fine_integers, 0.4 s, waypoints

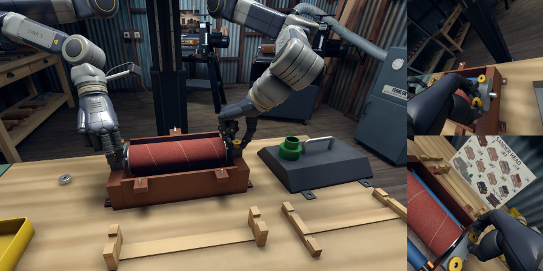R 484 -155 116, 0 -1 -100, 97 26 -1, 18, tips 14 31 124, 24 64 125, 6 63 125, -10 43 56, -22 42 51. L 487 147 118, 0 0 -100, 80 60 0, 18, tips 15 -30 124, 24 -63 125, 6 -63 125, -10 -43 56, -22 -42 51. Base. Camera 936 -27 397, -86 16 -48, 19 98 0
48444,-15525,11588,19093,24902,-163,1761,1417,3105,12365,2410,6406,12529,570,6326,12521,-1046,4252,5606,-2189,4192,5128,48716,14673,11839,14080,28070,-8,1798,1528,-3025,12419,2373,-6317,12496,582,-6328,12489,-974,-4260,5578,-2180,-4158,5069,0,0,0

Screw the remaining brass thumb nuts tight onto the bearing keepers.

48476,-15312,11578,27720,14821,-74,300,1721,4576,11964,2282,5684,12333,637,5671,12188,-1068,4278,5570,-2116,4102,5204,48823,14484,11860,24304,19886,54,266,1535,-4657,11921,2269,-5513,12286,576,-5522,12188,-1019,-4208,5621,-2145,-4159,5071,-4,4,0
